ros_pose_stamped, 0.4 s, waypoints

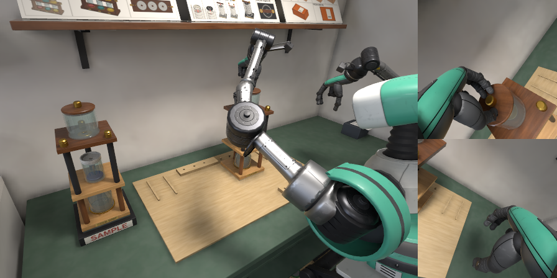R 436 -249 351, 0 0 -100, 98 -17 0, 64, tips 15 7 125, 24 86 125, 7 87 125, -10 40 66, -22 39 59. L 621 15 417, 9 -5 -99, -90 43 -10, 27, tips 15 -26 124, 24 -69 125, 6 -68 125, -10 -41 60, -22 -40 54. Base. Camera -79 665 660, 74 -48 -46, -54 -84 2
right_pose: {position: {x: 0.4361, y: -0.2487, z: 0.3506}, orientation: {x: 0.766, y: 0.643, z: -0.002, w: 0.000}}
right_gripper: {position: 0.0640}
right_thumb: {thumb_x: 0.0149, thumb_y: 0.0074, thumb_z: 0.1247}
right_index: {index_x: 0.0238, index_y: 0.0864, index_z: 0.1254}
right_middle: {middle_x: 0.0066, middle_y: 0.0865, middle_z: 0.1254}
right_ring: {ring_x: -0.0098, ring_y: 0.0398, ring_z: 0.0659}
right_little: {little_x: -0.0215, little_y: 0.0394, little_z: 0.0591}
left_pose: {position: {x: 0.6208, y: 0.0150, z: 0.4166}, orientation: {x: -0.534, y: 0.844, z: -0.045, w: 0.024}}
left_gripper: {position: 0.0273}
left_thumb: {thumb_x: 0.0152, thumb_y: -0.0263, thumb_z: 0.1237}
left_index: {index_x: 0.0242, index_y: -0.0688, index_z: 0.1251}
left_middle: {middle_x: 0.0059, middle_y: -0.0684, middle_z: 0.1247}
left_ring: {ring_x: -0.0097, ring_y: -0.0411, ring_z: 0.0597}
left_little: {little_x: -0.0216, little_y: -0.0398, little_z: 0.0538}
base: {forward: 0.0000, left: 0.0000, turn_left: 0.000}

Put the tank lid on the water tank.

right_pose: {position: {x: 0.4360, y: -0.2482, z: 0.3501}, orientation: {x: 0.765, y: 0.644, z: 0.000, w: 0.000}}
right_gripper: {position: 0.0633}
right_thumb: {thumb_x: 0.0149, thumb_y: 0.0077, thumb_z: 0.1247}
right_index: {index_x: 0.0238, index_y: 0.0862, index_z: 0.1254}
right_middle: {middle_x: 0.0066, middle_y: 0.0864, middle_z: 0.1254}
right_ring: {ring_x: -0.0098, ring_y: 0.0398, ring_z: 0.0660}
right_little: {little_x: -0.0213, little_y: 0.0394, little_z: 0.0584}
left_pose: {position: {x: 0.6113, y: 0.0172, z: 0.4408}, orientation: {x: -0.534, y: 0.844, z: -0.042, w: 0.026}}
left_gripper: {position: 0.0355}
left_thumb: {thumb_x: 0.0152, thumb_y: -0.0192, thumb_z: 0.1242}
left_index: {index_x: 0.0242, index_y: -0.0746, index_z: 0.1251}
left_middle: {middle_x: 0.0059, middle_y: -0.0745, middle_z: 0.1251}
left_ring: {ring_x: -0.0097, ring_y: -0.0393, ring_z: 0.0639}
left_little: {little_x: -0.0214, little_y: -0.0395, little_z: 0.0592}
base: {forward: 0.0002, left: -0.0002, turn_left: 0.000}
